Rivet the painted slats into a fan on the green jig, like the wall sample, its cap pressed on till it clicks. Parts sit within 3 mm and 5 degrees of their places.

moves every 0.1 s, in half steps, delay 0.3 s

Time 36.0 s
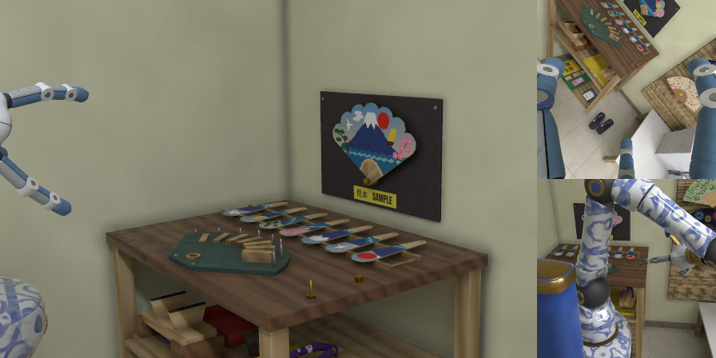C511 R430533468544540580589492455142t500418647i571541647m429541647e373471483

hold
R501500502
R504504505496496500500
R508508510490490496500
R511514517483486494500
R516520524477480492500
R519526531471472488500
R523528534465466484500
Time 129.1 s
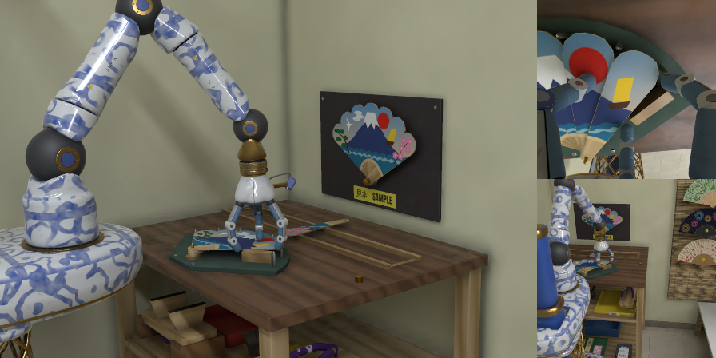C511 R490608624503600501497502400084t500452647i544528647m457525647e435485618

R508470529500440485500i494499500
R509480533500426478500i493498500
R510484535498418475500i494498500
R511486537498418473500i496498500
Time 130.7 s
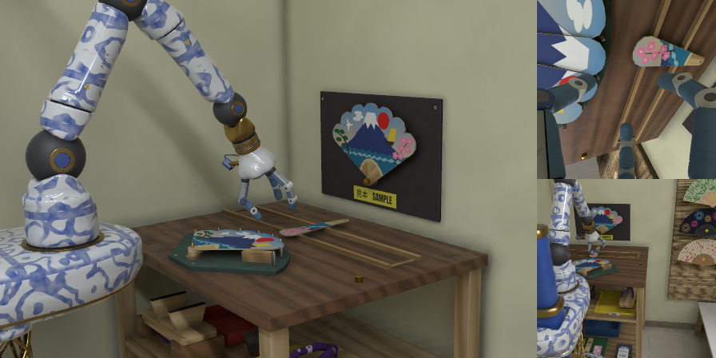C511 R500594651536591521583458536081t500452647i542524647m458524647e430479608

R514516535470420506500
R515516537470420510500
R515516537473420513500
R515518537476418514500
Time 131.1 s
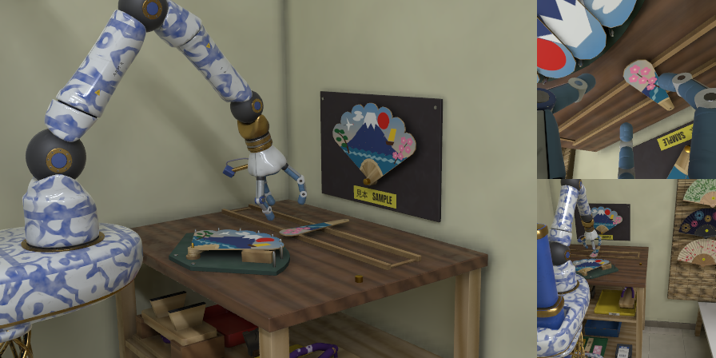C511 R503596659526595517545473585081t500452647i542524647m458524647e440485609

R514518533480420515500
R512518534485422515500
R511514526489440511500
R505506513495472504500
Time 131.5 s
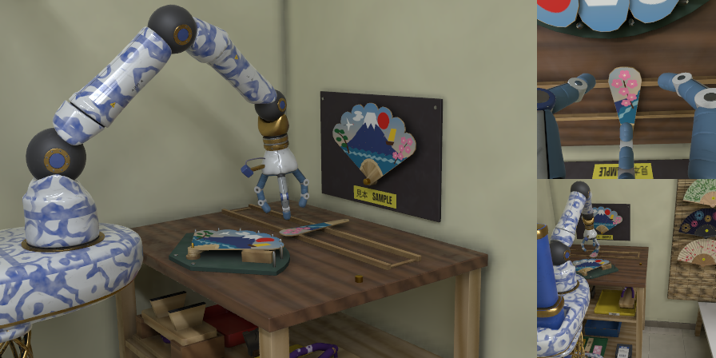C511 R506600667509599507487495599081t500452647i542524647m458524647e453497612

hold
hold
hold
R508514503t500501500i498499500m502499500
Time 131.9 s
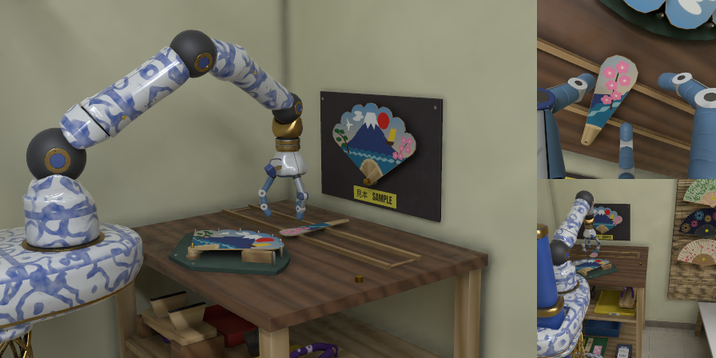C511 R508603672499600500448500585081t500452647i542524647m458524647e461507616

R517528506499500498500t500505499i493496499m507496499
R522536506t500501500i499499500m501499500
R519534505t500505499i494497499m506497499
R512526504501500497500t500499500i502501500m499501500
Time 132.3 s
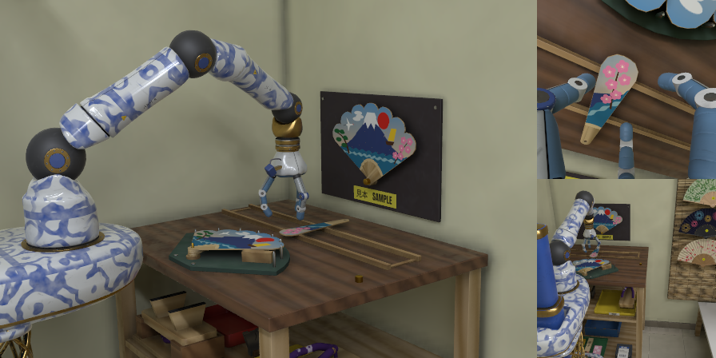C511 R509604672500600500448500585080t500452647i542524647m458524647e461508616

R507522501
R502518499
R503516501
hold
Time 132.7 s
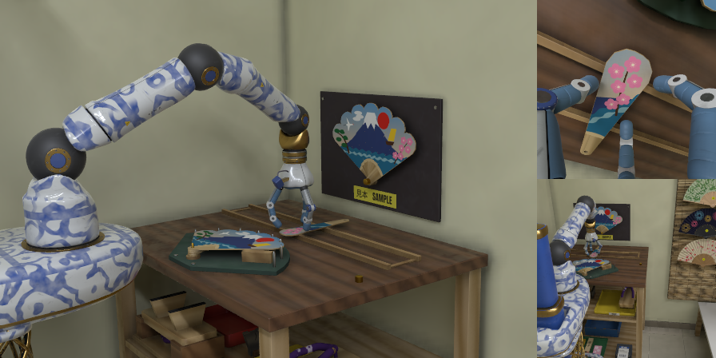C511 R513611674501600500447501585070t500456646i537521646m463521646e464514619

R500502500
hold
hold
Rt500504500
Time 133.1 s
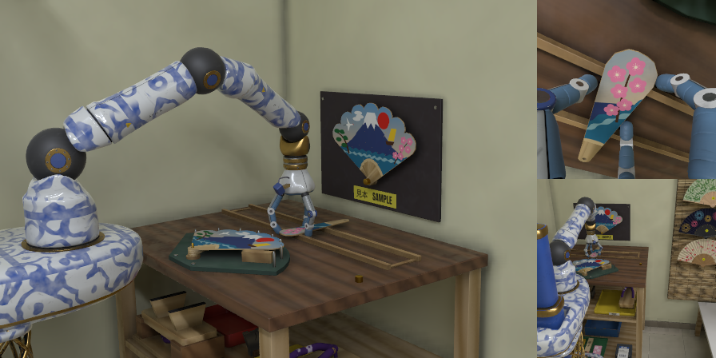C511 R513614674501600500447501585075t500454646i540523646m461523646e465516619

hold
hold
Rt500504500
hold
Rt500503500
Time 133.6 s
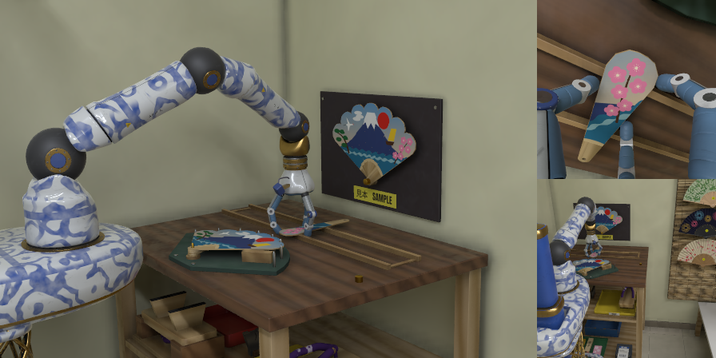C511 R513614674501600500447501585073t500457646i540523646m461523646e465516619

Rt500503500
Rt500502501
hold
Rt500502501
Rt500504500
Rt500506499
R500498500t500507498
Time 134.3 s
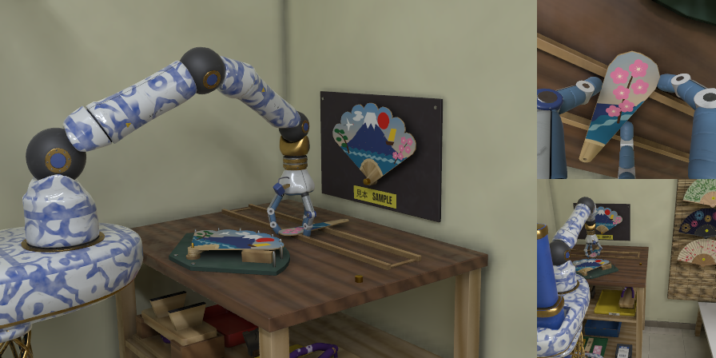C511 R513614674501600500447501585072t500461647i540524646m461523646e465516619

R497488499
R497476497
R487464490
R480456482
R476454478
R476460479
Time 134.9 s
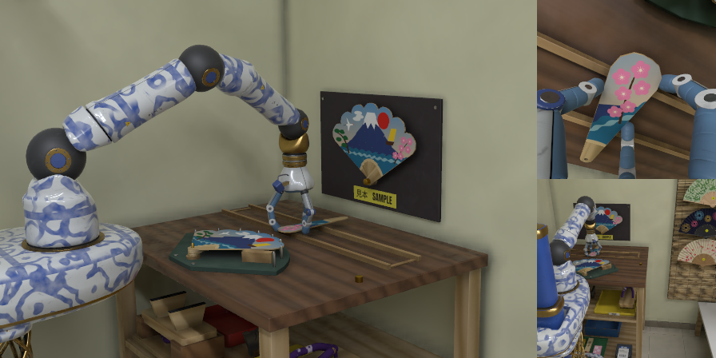C511 R513612673501600500447501585071t500464647i541525646m461525646e464514619

R486474486
hold
hold
hold
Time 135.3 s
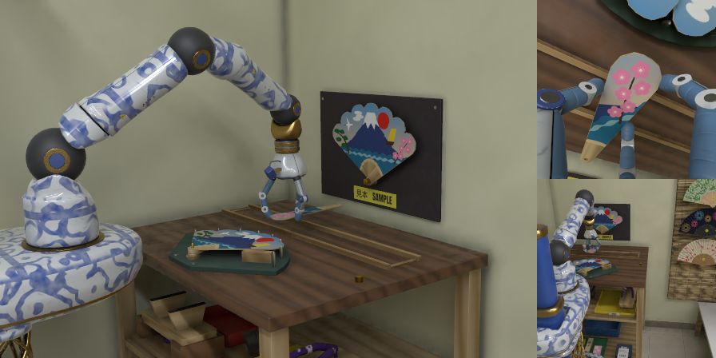C511 R508603669502600500447501585071t500464647i541525646m461525646e459505614

R495496483500532500500
R494492464502564499500e486474482
R493490455502578499500
R492492454503582501500
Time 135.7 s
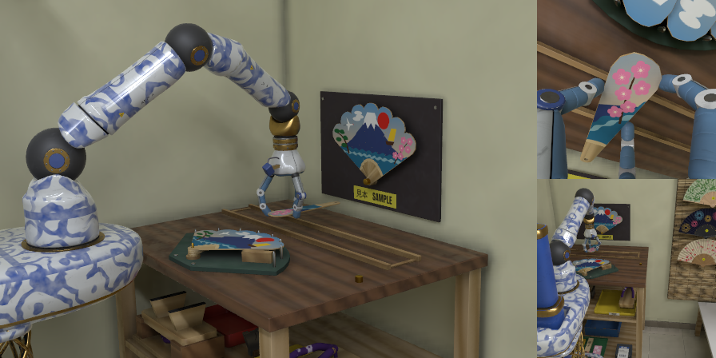C511 R508601669501600500447501585071t500464647i541525646m461525646e459504613

R492492454503582501500
R493490451503582501500
R494492453503582501500
R492494454503582501500
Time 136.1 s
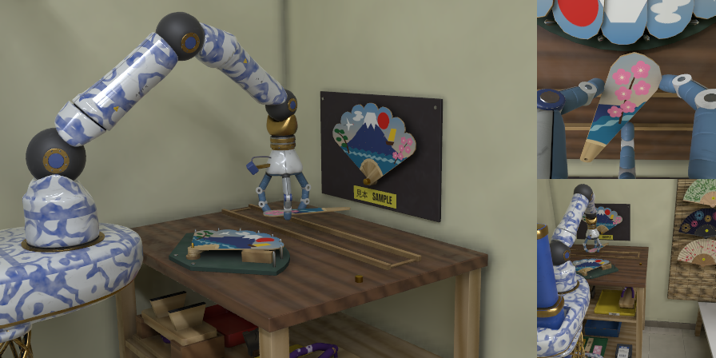C511 R506600660502600501499499600071t500464647i541525646m461525646e455498610

R492494454501582502500
R492494454501582502500
R492496454503582501500
R492496454503582501500
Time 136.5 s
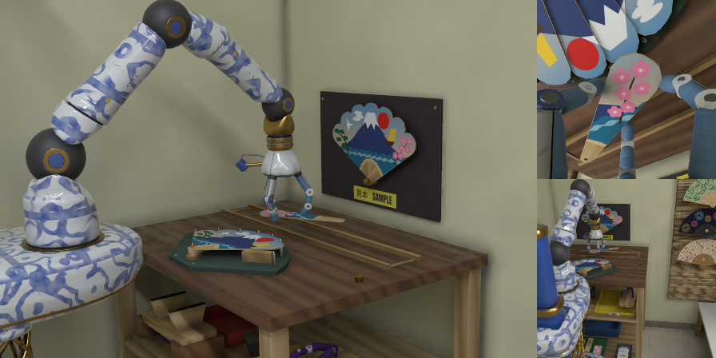C511 R504598650502600502558497581071t500464647i541525646m461525646e449491608

R493498451503582501500
R493500451501582502500
R491500452503582503500
R492502454503582503500
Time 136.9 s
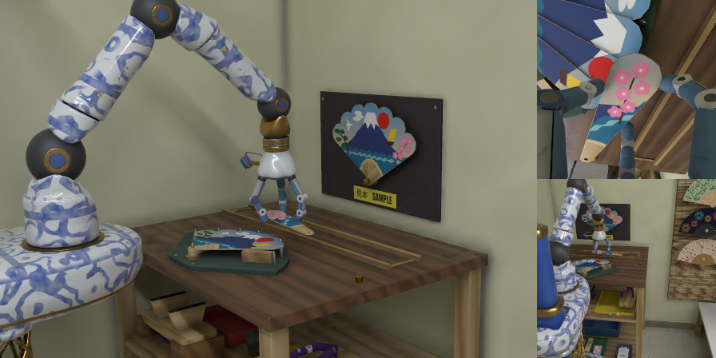C511 R502598640503600503595497532071t500464647i541525646m461525646e444487607

R491502452503582503500
R492504454503582503500
R492504454502582504500
R492504454502582504500
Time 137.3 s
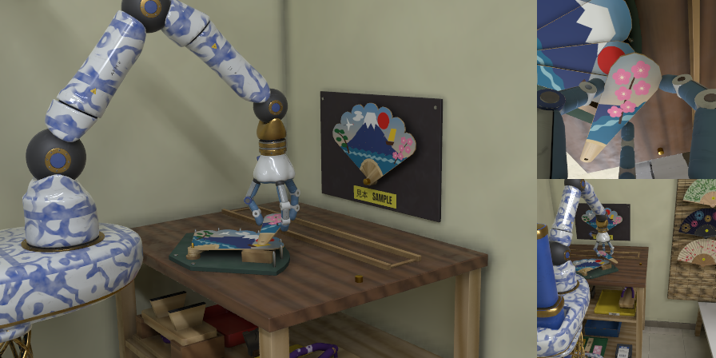C511 R500598629503600504595499470071t500464647i541525646m461525646e440484606

R493506451503582503500
R491508452503582503500
R492508454502582504500
R492508454502582504500e499498492
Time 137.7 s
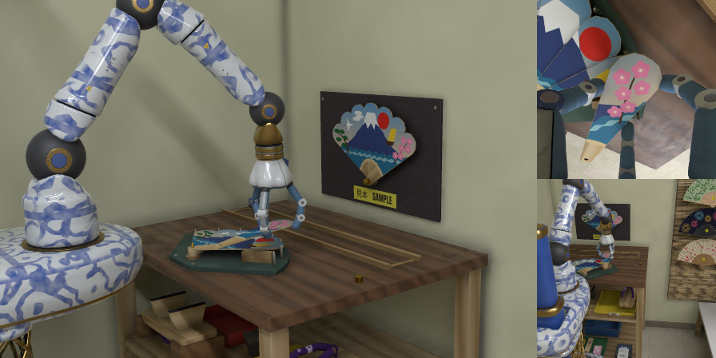C511 R499599619503600505560502420071t500464647i541525646m461525646e438483605

R493508455503578503500e501498491
R494506459503568503500
R495504478501542502500
R499502492
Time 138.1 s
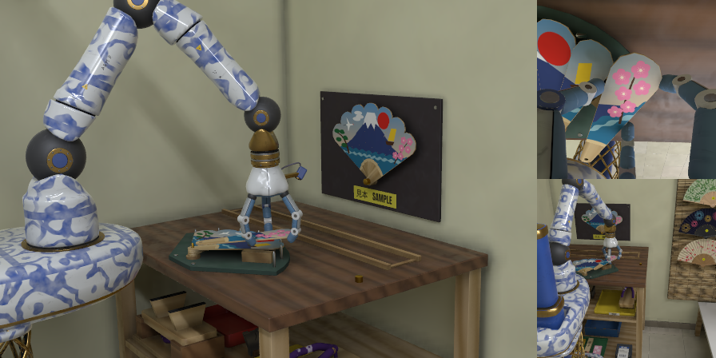C511 R497601609503600506501506400071t500464647i541525646m461525646e437482604

hold
hold
R492502512
R484504524498500501500
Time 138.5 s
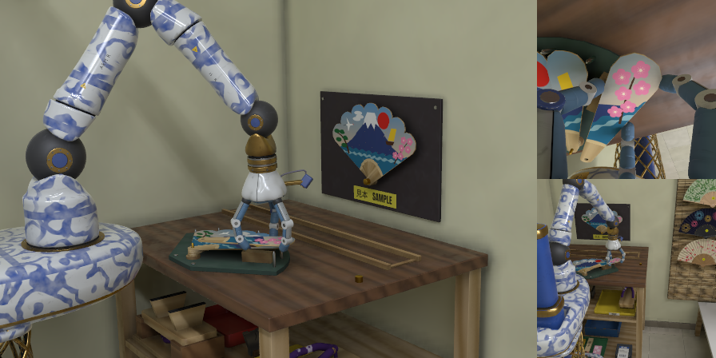C511 R496602603504600506468507405071t500464647i541525646m461525646e437482604

R481504527
R483504526498502501500
R482504525
R482504525497500499500
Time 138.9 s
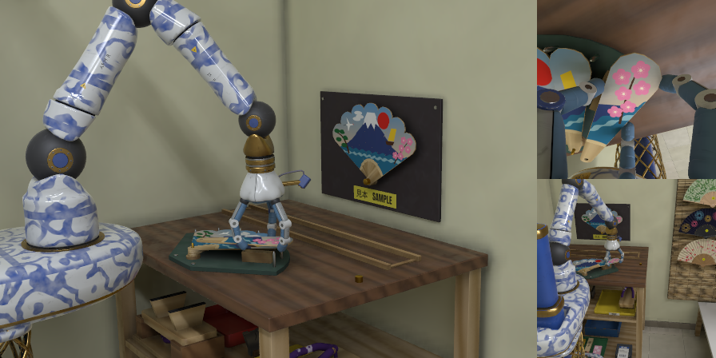C511 R494602606504600506469506405071t500464647i541525646m461525646e436482605

R486504519
R490506513498500501500
R496510506
R499512503
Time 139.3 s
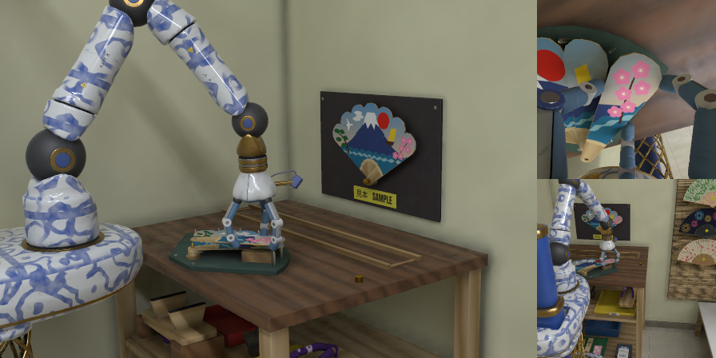C511 R491603611504600504468505405071t500464647i541525646m461525646e434481608

R500510500
R500510500
hold
Rt500501500
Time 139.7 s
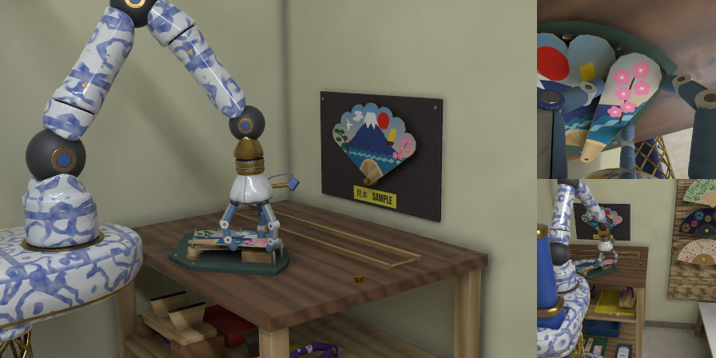C511 R489605613504600503468504405071t500464647i541525646m461525646e434482609

Ri501498500
hold
R500502500t500503499
R500506500504500500500t500504499
